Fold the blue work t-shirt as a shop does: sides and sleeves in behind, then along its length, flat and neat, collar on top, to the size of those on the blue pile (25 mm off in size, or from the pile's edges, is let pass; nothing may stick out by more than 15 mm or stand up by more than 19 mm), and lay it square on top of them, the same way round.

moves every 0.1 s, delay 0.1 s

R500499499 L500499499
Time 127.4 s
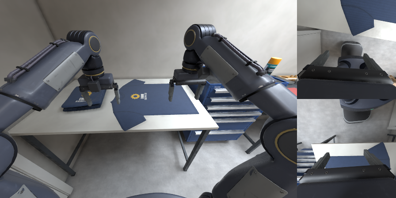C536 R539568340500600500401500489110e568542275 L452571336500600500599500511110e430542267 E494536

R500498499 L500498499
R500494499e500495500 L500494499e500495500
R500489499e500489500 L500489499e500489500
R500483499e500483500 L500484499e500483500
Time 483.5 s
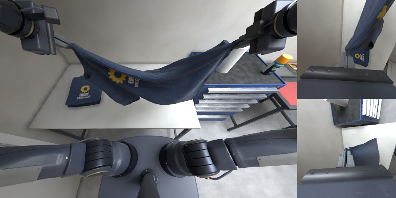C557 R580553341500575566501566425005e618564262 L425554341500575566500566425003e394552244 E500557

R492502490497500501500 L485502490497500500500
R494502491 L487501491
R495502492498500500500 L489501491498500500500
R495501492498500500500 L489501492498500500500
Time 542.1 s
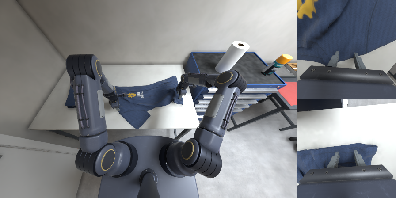C557 R570694381500600500502500400046e590585323 L435694350500600500521500402046e444563320 E500557

hold
hold
R500502499500500500494 L500502499500500500494
hold
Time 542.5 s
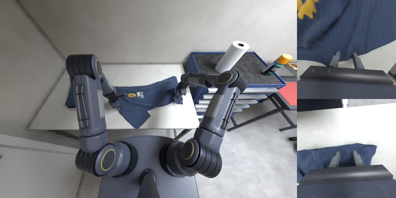C557 R570694381500600500502500400035e590585323 L435694350500600500521500402035e444563320 E500557

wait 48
R500502499500500500494 L500502499500500500493
hold
hold
hold
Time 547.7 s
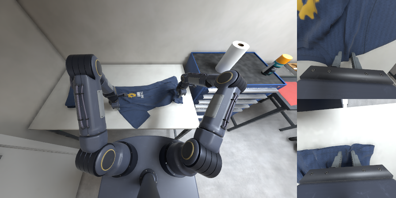C557 R571694381500600500502500400029e590585323 L436694350500600500521500402028e444563320 E500557

R499502498500500500493 L500502498499500500494
hold
hold
R500502499500500500494 L499502498500500500494
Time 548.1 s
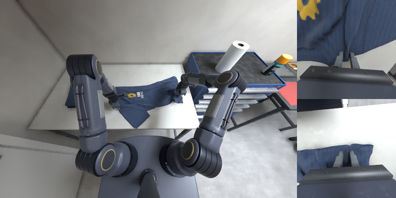C557 R570694381500600500502500400022e590585323 L436694350500600500521500402022e444563320 E500557

hold
hold
R500502499500500500493 L500502498500500500493
hold
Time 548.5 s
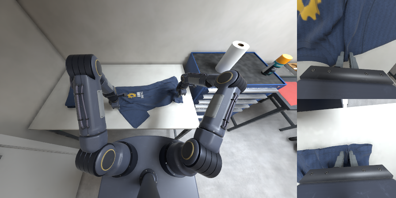C557 R570694381500600500502500400012e590585323 L435694350500600500521500402010e443563320 E500557

hold
R499502498500500500494 L500502499499500500495
R499502498500500500494 L500502499499500500495
L499502499
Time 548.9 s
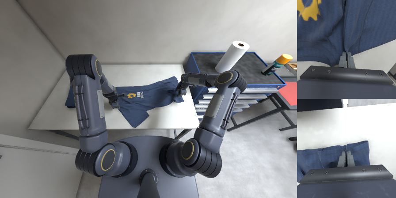C557 R570694381500600500502500400005e590585323 L436694350500600500521500402004e443563320 E500557

hold
hold
R500502498500500500490 L499502499500500500490
hold
hold
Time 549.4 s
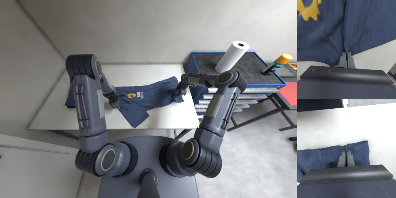C557 R570694381500600500502500400005e590585323 L435694350500600500521500402004e443563320 E500557

hold
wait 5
R500496498 L499496499
R501490497 L498490499
R501483497501499499500 L497484499501501500500
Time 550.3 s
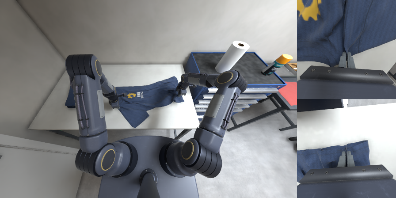C557 R571693380500600500502500400004e590585323 L435693350500600500521500402004e443562320 E500557

R501479497 L496481499
R501476496501499500500 L496478500501501501500e504486488
R502475496501499501500 L496476500501501501500e505485487
R502473494501499500500 L496473500501501500500e502483484
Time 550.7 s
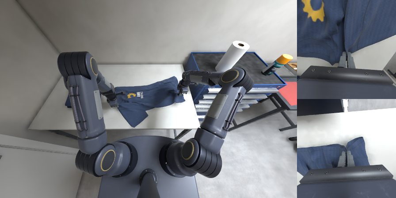C557 R571685380500600501503501400004e591579319 L434686350500600501520501402004e444557315 E500557

R501471493 L494472499501502500500
R500469491501500500500 L493470500501502500500
R501468489502500500500 L492467500502502500500
R502466487502500500500 L492465500502502500500
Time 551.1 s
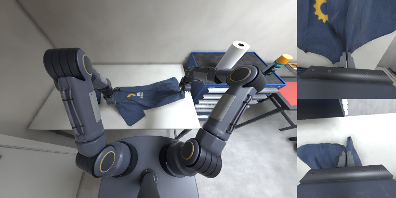C557 R572674377500600503504503400004e592571313 L432674350500600503518503402004e443550307 E500557

R501464485502500500500 L491464499502503500500
R502462482 L490462499501503501500
R502462480501500500500 L489461499501503501500
R502460479502500500500e503477469 L490458500502502500500e495486472
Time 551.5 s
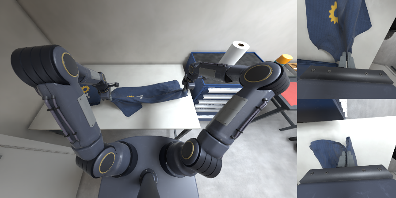C557 R573659371500600505504505400004e592560304 L429660350499600505514505401004e440542296 E500557

R502459478502500500500 L490457500502503500500
R502460478502500500500 L491458499502503500500
R501458478 L491458499502503501500
R501457478502500500500 L492456499502503501500
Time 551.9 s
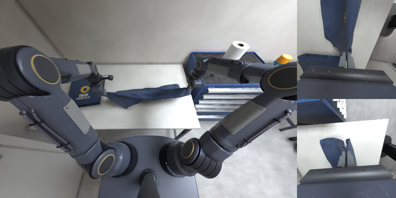C557 R573643363500600508504508400004e592550290 L424642351500600508510508401004e437537284 E500557

R502457479502500501500 L493456499502502500500
R502456480502500500500 L494456497503502500500
R501457480502500500500 L495458495
R501456480502501500500 L496457493502502500500
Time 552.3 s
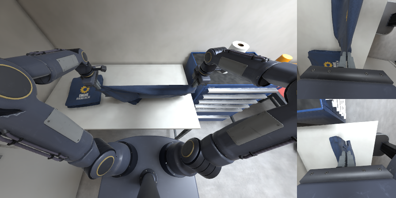C557 R574625355500599511504511401004e589542275 L422624350499599512507512401004e432534273 E500557

R501458480502501500500 L497457491503501500500
R501459481503501500500 L497458488503501500500
R501459481 L497459487502501501500
R501459481502500500500 L497460486502502501500
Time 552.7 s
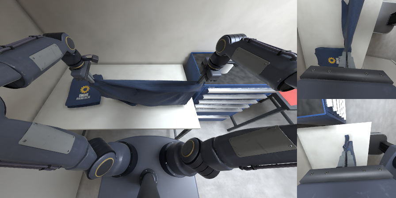C557 R574608347500599515502515401004e583537261 L420607347500599515505515401004e426534261 E500557

R501460482502500500500 L497462485502501500500
R501461483503501500500 L497463483502501500500
R500463483 L498464483502501500500
R501466484502501500500 L499466483502501500500
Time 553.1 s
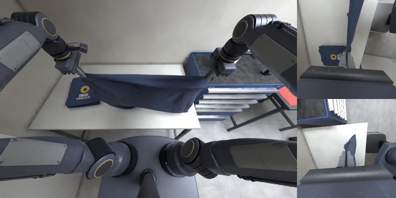C557 R574591340499598518502518402004e578535251 L419591341500598518504518402004e420536252 E500557

R501468485502500500500 L499468484502501501500
R501470486502500499500 L500470484502501501500e487507490
R501471487502501499500 L500471484
R501473488 L500475485501501500500
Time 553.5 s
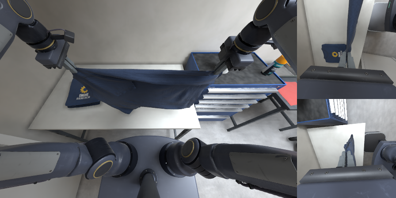C557 R574578333500598521502521402004e575534244 L419577335499598521502521402004e414538247 E500557

R501476489501501500500 L501477487501501500500
R501478490501500500500 L501479488502501500500
R501480491502500500500 L501481489
R501483492 L500484490
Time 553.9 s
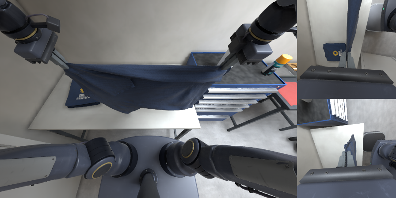C557 R574567329500597523501523403004e573534241 L419567329500597523501523403004e411540244 E500557

R501487494 L501487491
R501492496 L501492495501501501500
hold
L500499499
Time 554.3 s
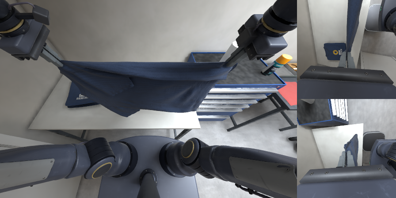C557 R574562327500597524501524403004e573534240 L420562326500597524501524403004e410541243 E500557

L500499499500500500500
hold
hold
hold
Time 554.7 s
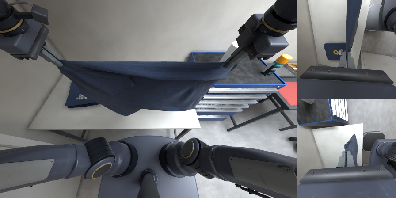C557 R574562327500597524501524403004e573534240 L420562326500597524500524403004e410541243 E500557

hold
hold
hold
hold
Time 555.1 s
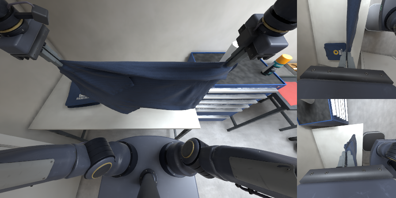C557 R574562327500597524501524403004e573534240 L420562326500597524500524403004e410541243 E500557

hold
hold
hold
hold
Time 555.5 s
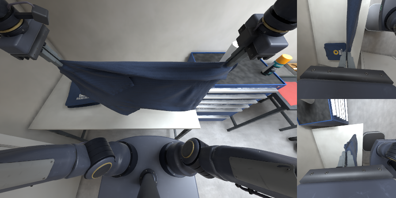C557 R574562327500597524501524403004e573534240 L420562326500597524500524403004e410541243 E500557

hold
hold
hold
hold
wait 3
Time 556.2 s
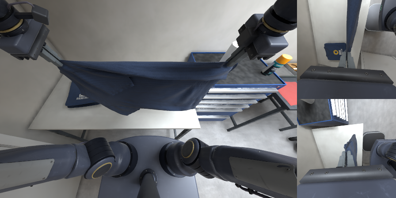C557 R574562327500597524501524403004e573534240 L420562326500597524500524403004e410541243 E500557

hold
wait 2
R501499498 L499500498
R501500494 L499500494
R502501489e491500490 L498501489499500500500
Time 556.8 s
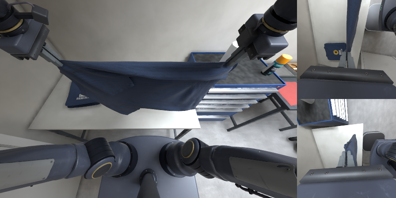C557 R574562326500597524501524403004e573534240 L419562326500597524500524403004e410541243 E500557

R502503483499500500500e488500486 L498503483
R503504479 L498504479499500500500
R503506477498501500500 L498506477498500500500
R503508475498500500500 L498508475
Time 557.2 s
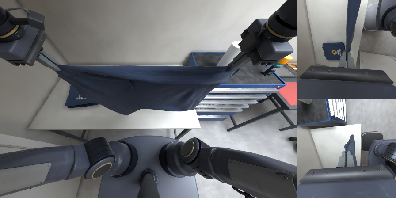C557 R575563321500597523501523403004e569534235 L419563320500597523500523403004e407544239 E500557

R502511476498500500500 L498510476498500500500
R502512476 L498512476
R502513479499500499500 L499513478e487515486
R501513482499500499500 L500514481499500501500e488514488
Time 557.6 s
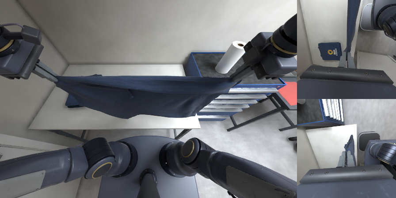C557 R576567311499598520500520402004e564536227 L418567311500598521500521402004e402549233 E500557

R501512486 L500512486
R501510490 L500509490499500500500
R501506494 L500505494499500500500
hold
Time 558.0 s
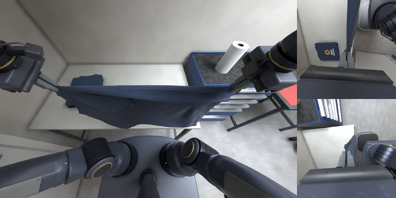C557 R576572305500598519500519402004e561538221 L418572305500598519500519402004e398553229 E500557

hold
hold
hold
hold
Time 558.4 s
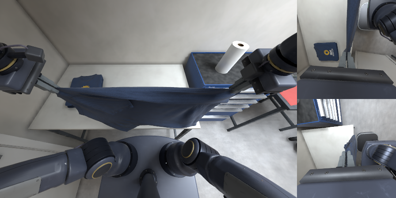C557 R575573305500598519501519402004e561538220 L418573304500598519500519402004e398554228 E500557

hold
hold
hold
hold
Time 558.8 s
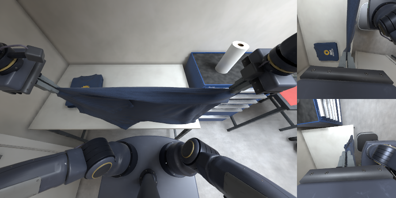C557 R575573305500598519501519402004e561538220 L418573304500598519500519402004e398554228 E500557

hold
hold
hold
hold
